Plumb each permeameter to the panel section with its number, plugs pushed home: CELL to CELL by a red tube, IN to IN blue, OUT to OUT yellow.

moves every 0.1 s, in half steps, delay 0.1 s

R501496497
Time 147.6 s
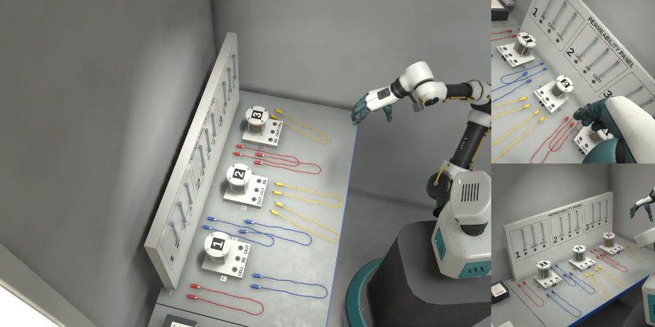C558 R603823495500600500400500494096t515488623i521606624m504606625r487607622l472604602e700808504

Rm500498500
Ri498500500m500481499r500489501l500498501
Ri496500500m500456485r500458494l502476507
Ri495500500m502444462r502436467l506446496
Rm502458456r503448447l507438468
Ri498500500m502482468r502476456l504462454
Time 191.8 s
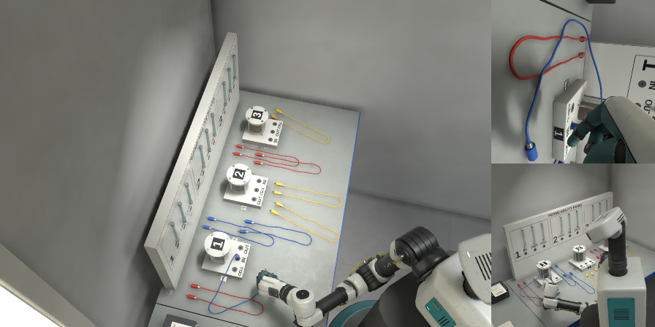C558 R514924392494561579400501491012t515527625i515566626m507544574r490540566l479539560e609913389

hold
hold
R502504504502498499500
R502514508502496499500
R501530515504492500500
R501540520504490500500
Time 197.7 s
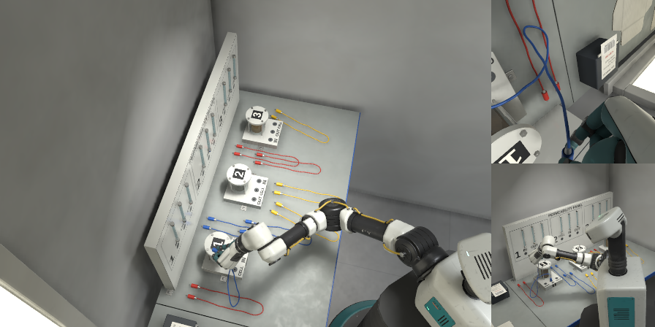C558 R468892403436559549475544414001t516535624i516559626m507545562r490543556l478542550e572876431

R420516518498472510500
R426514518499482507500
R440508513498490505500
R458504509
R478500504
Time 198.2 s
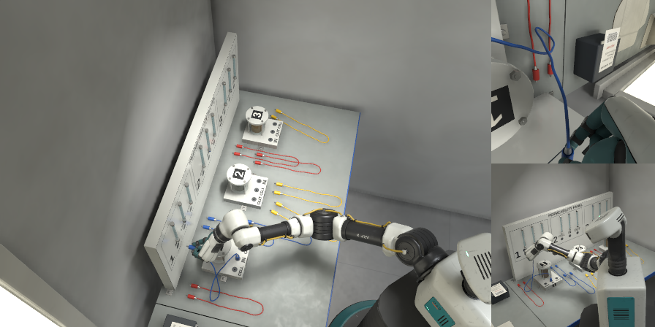C558 R448894408423555533491542410001t516535624i516559626m507545562r490543556l478542550e562874420

Rt502521492i504478491
Rt501513496i502486496
hold
Ri502485495
hold
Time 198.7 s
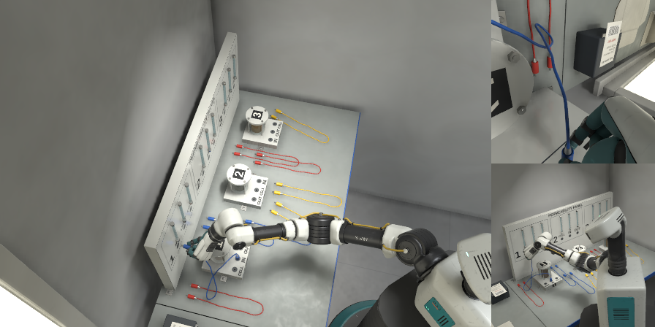C558 R445895408423555533491541409002t516535624i516559626m507545562r490543556l478542550e560874416

hold
hold
R505494497
hold
hold
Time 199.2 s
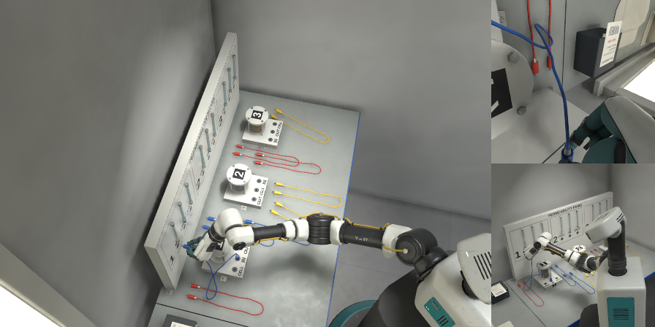C558 R445895408423555533491541409003t516534625i516558626m507545562r490543556l478542550e560874416

hold
R496494500501500497500t502516495
R488492499502498495500
R488492497
R490494498
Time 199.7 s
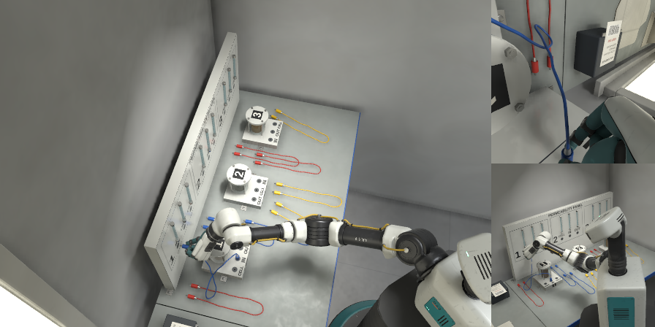C558 R444894408424556533492542410002t516534625i516559626m507545562r490543556l478542550e558873414

R496496500
R498494501
R500494500
R498494501
R498496501
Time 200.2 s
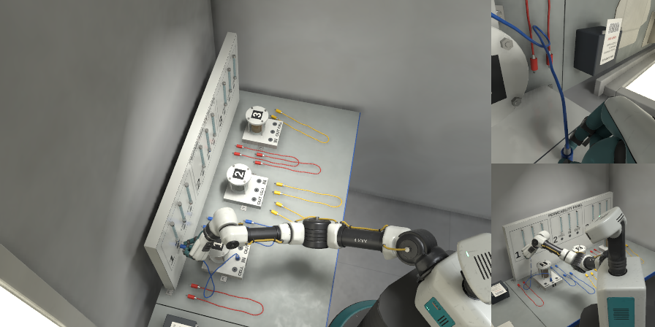C558 R442894408424556533493542410002t516535625i516559626m507545562r490543556l478542550e556871411

R498496501
R498496501t502519493i503482493
R498496501t502522492i504479491
R498496501t502525490i504476489
R496496502t502527488i501473487
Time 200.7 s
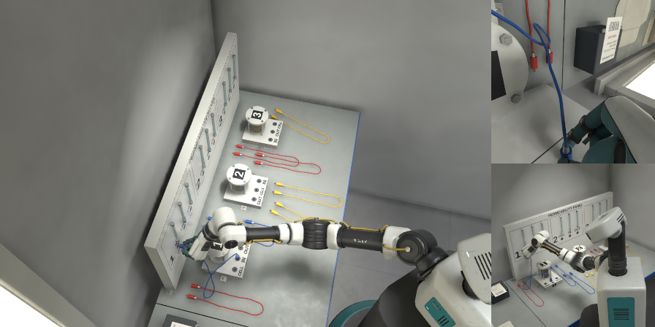C558 R441894409424556533492543410002t517535624i523558626m507545562r490543556l478542550e555871410

R496498500t503530486i498471485
R493496499t505531485i505469484
R494496501t504530486
R494496501
R495494503
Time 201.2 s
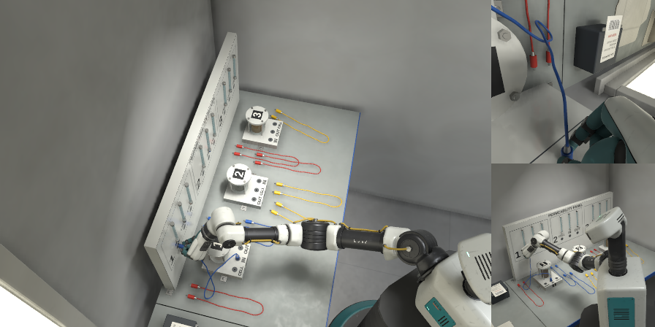C558 R440894409424556532493542410001t518536624i516558626m507545562r490543556l478542550e554870409

R495494503
hold
hold
hold
hold
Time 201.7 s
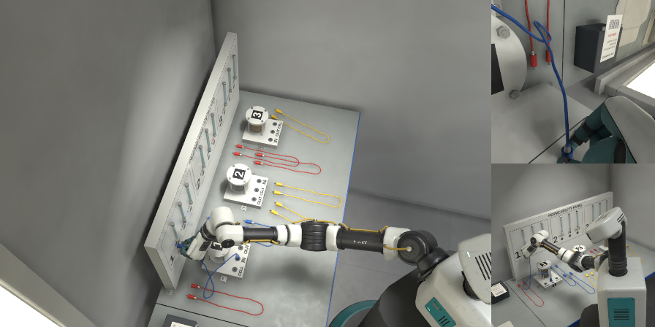C558 R440894409424557532493542410001t518536624i516558626m507545562r490543556l478542550e553869408

R501494502t500519493i504480492
R509492500t500503499i501496499
R526484494t500498500i499501500
R547478486t500496500i497503500
R556472482t500493500i498507499m500500502r500499501l500499501
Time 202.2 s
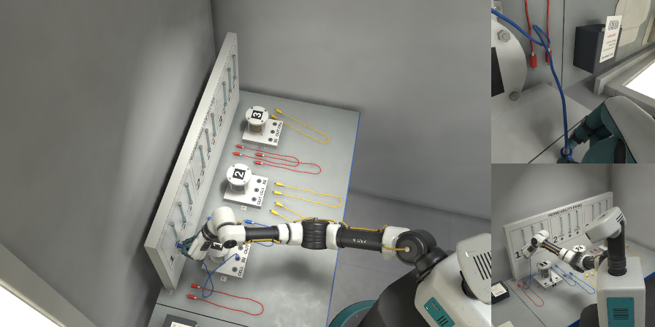C558 R442893408424556533493542410004t518534624i516561626m507545562r490543556l478542550e555870410

R549476486t498492500i499509499r500497503l501497503
R527486491i500506499m500499507r500498506l500499504
R511494495t498497500m500497506r500499504l501498504
Rm499499507r500500503l501499505
Rt499500500m499501504r500500502
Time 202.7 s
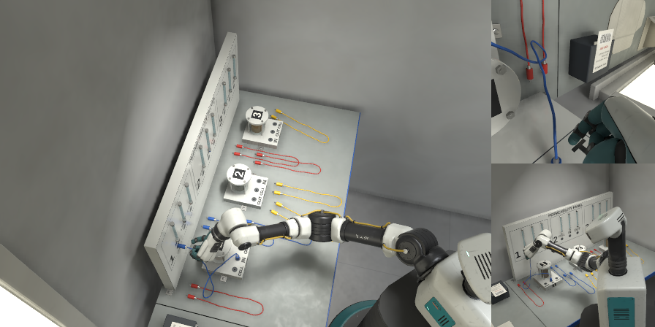C558 R449890406424556533493543410015t516526624i515568625m507543569r490540561l478539555e561873419

Ri500499500m499501504r500500502l500500503
R504488494496502502500t499504500i500498500m500500503r500500504l500500502
R505472482493504503500t500512497i501489497m500499500r500500501l500501500
R506464457483508506500t500505499i500496499m500500501r500500502l500500501
R507468428472512511500t501513496i501487496m500500498r500500499l500501499
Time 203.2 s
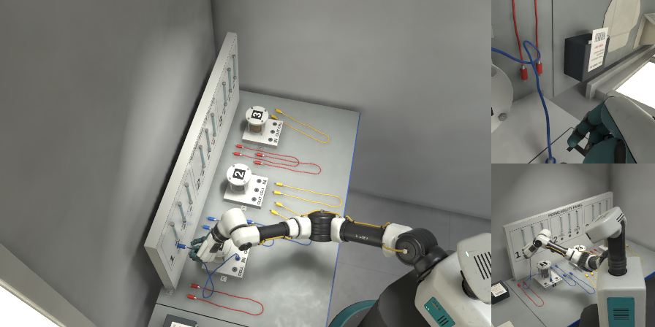C558 R449888404424556532491539409005t515532623i516563624m506543573r490540565l479539558e561873419

R509502412466514512500t500494502i499505502m500501501r500500502l500500501
R508548410466514512500i499505502
R507590421469512510500m500500502
R506616435473510509500
R506626448477508507500
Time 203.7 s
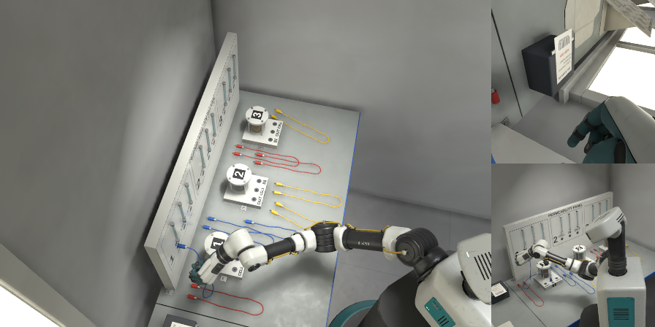C558 R450897384422557526478514403011t515528625i515566625m506544574r490540566l478539559e565883413

R506626457481506507500
R506610466487504506500
R504582476491502504500
R504550485
R504522494
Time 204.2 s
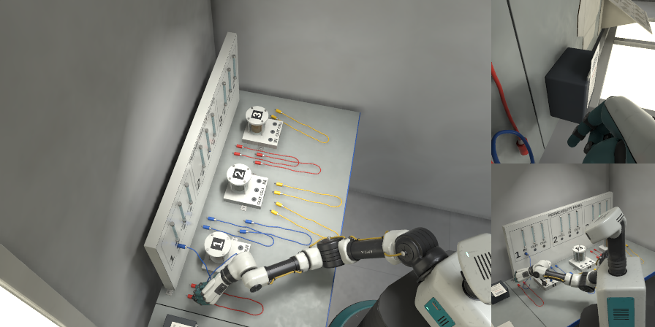C558 R450923376421557522474500404012t515528625i515566625m506543574r490540566l478539559e572894403

R504502498500500500500
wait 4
R502494499
hold
hold
hold
R498502501
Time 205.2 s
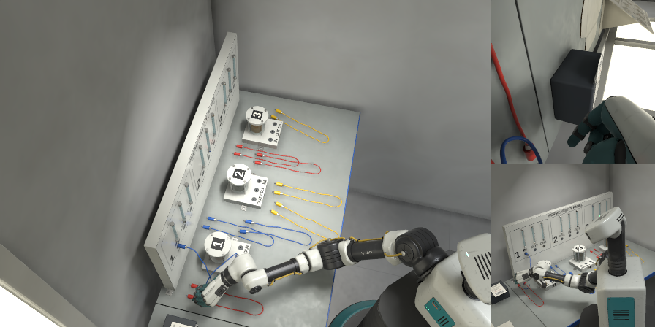C558 R450925375421557522474500404012t515528625i515566625m506543574r490540566l478539559e572894402

R493512503
R485528505500498500500
R480538505500496500500
R482540504500496500500
R488538503500496500500
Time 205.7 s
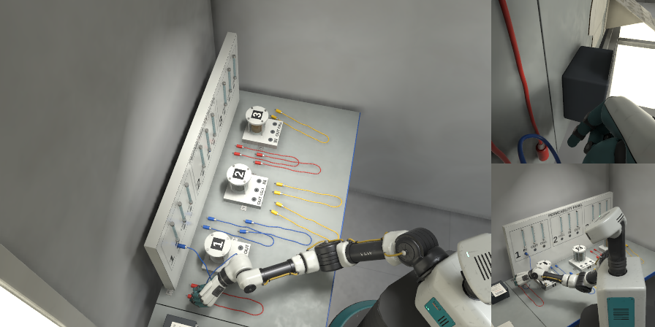C558 R447931376421557520475500403012t515528625i515566625m506543574r490540566l478539559e569893399

R495532503
R501524502
R502516499
R504510498
hold
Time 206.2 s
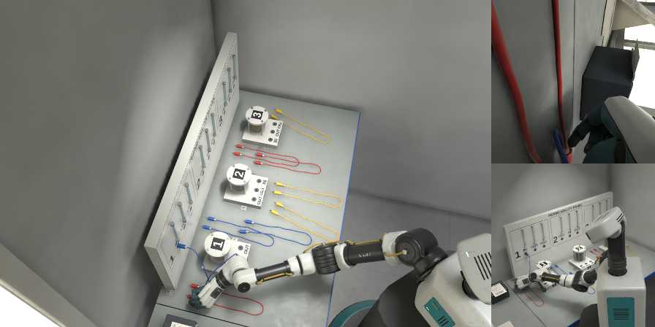C558 R445938377420557519477500403012t515528625i515566625m506543574r490540566l478539559e566891396

R504498500
hold
hold
Rt501499500
hold
R504498500
hold
Rt501499500
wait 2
Rt501505500i501495500
hold
Ri501494500
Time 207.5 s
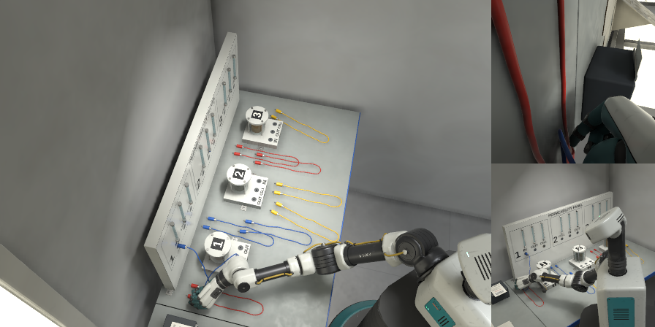C558 R445939377420557519476500403010t514529624i515565626m506543574r490540566l478539559e566890396

Rt501505500i501493500
Ri501493500
Rt500504500i501492499
Rt500505499i501492498
Rt501516495i503481493m500500498r500500498l501500498
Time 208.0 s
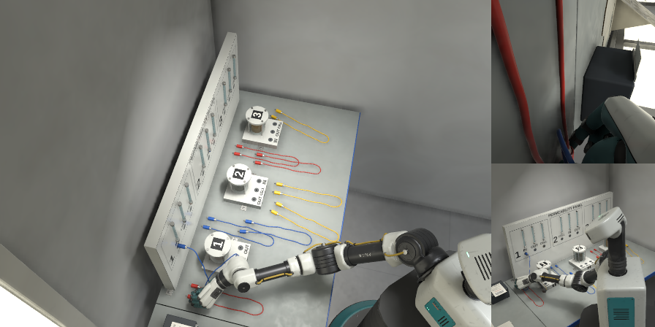C558 R445939377420557519477500403003t515533625i515560627m506543574r490540566l478539559e566890396

Rt503526489i505471487m500500497r500500497
Rt504529487i506468485m500500497l501500497
Ri506469485m500500497r500500497
Rm500500497r500500497l501500497
Rm500500497r500500497
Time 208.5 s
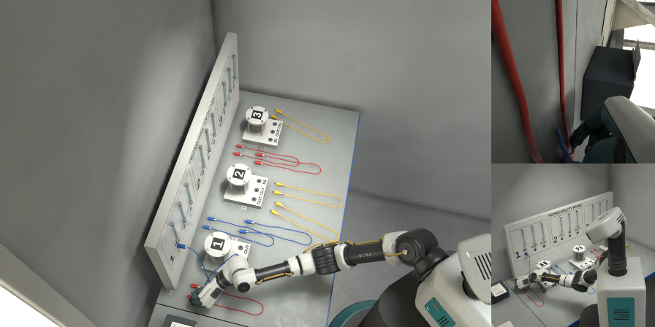C558 R445939377420557519476500403000t515536624i516559626m506544571r490540563l479539556e566890396

Rm500500497r500500497l500500498
Rm500500497r500500497l500500498
hold
Rm500500497r500501498l500501498
R504498500
R504494500
R504486500m500501498r499501499l500501499
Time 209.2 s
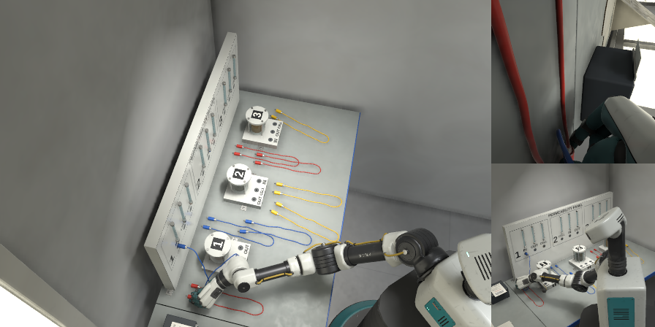C558 R445939377420557519476500403000t515536624i516559626m506544565r490541558l479540552e566890396

R504476500
R502466499t503520492i504475490m500501498r500501499l500501499
R502466499t502513496i503483494r500501499l500501499
R504474498i502483494
R504484500r500501499
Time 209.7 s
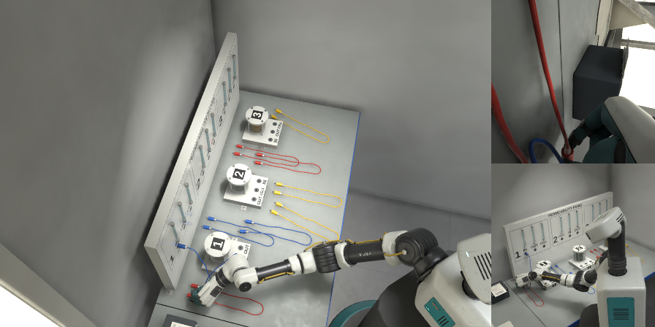C558 R446934377421558519476500403002t514535624i517559626m506545562r490542556l478542551e567891397

Rr500501499
hold
hold
R504488498
R504476498
R506458499498502501500
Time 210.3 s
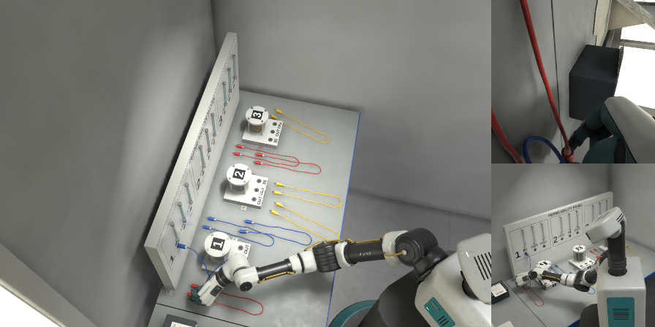C558 R446932377420558519476500403002t514534625i516558626m507545562r490543556l478542550e567891398

R511446499496504502500
R518438500490508503500
R525436501486514502500
R530438503482520504500
R532442502480522505500t502516495i503482494
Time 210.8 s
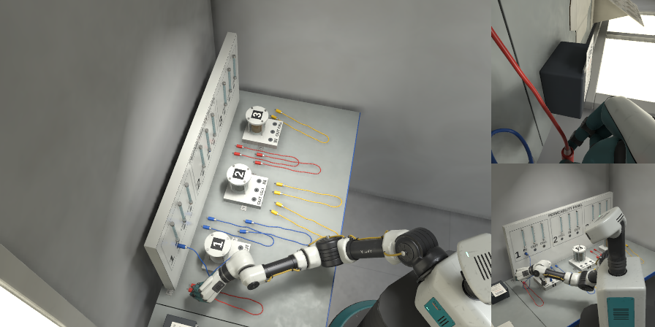C558 R449920377421558521470493405002t514534625i516558626m507545562r490543556l478542550e571893403

R532446502478524506500t503519493i504479492
R530448503478524504500t502516495i503482494
R530450503476524505500
R531452505477524507500t503515496i500484494
R531454505477526507500t503515495
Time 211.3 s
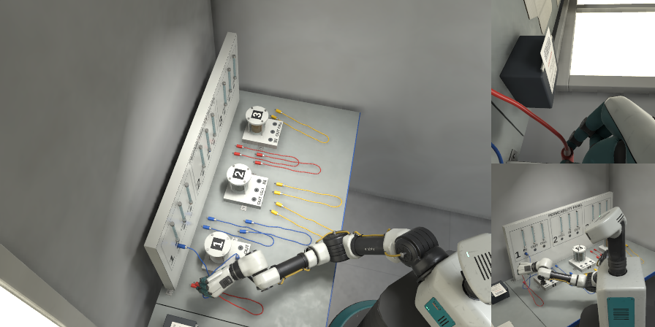C558 R456908379423559525453475415002t514534625i516558627m507545562r490543556l478542550e578896409

R531454505474528506500t504518494i503482493
R531452505472528507500t503517495i503484494
R534454506470530508500t503516495i503485494
R535452508469534508500
R537452509466538508500t503517494i502483493
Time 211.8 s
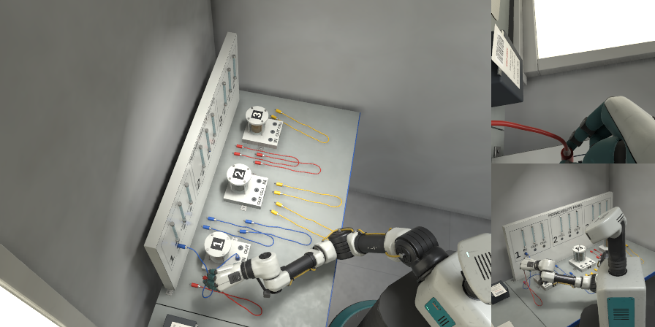C558 R463898380426561529438456436003t514534625i517558626m507545562r490543556l478542550e583898413

R538452510461540507500t503520493i502481492
R539454512460544508500t504523492i504478491
R538460515458546509500t504525490i504475489
R538464515456546510500t505528489i506473488
R535472517456548510500t505530487i506471486
